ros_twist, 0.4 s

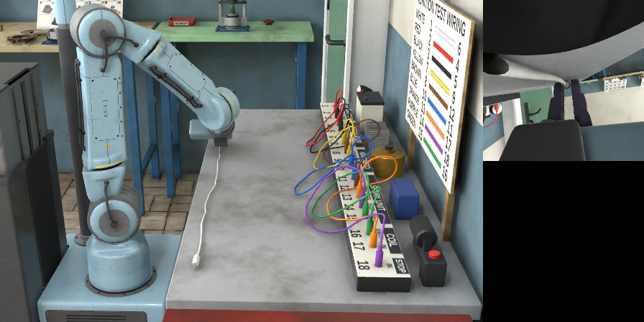R 288 262 14, -1 74 -67, -100 -1 0, 11. Base. Camera 412 -1302 597, -5 92 -38, 100 4 -1

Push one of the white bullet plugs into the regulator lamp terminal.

twist: {linear: {x: 0.002, y: -0.001, z: 0.012}, angular: {x: 0.00, y: 0.00, z: 0.00}}
gripper: {position: 0.000}
cmd_vel: {linear: {x: 0.000, y: 0.000}, angular: {z: 0.000}}
